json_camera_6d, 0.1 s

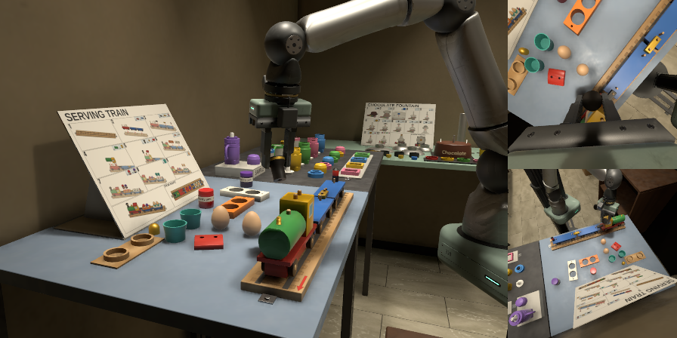R 45 -16 786, -6 94 33, 94 -6 34, 34. Camera 318, 1 -98 -20
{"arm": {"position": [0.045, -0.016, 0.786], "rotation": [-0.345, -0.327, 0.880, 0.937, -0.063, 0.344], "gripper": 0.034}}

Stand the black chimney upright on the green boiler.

{"arm": {"position": [0.044, -0.017, 0.728], "rotation": [-0.420, -0.488, 0.765, 0.895, -0.082, 0.439], "gripper": 0.027}}
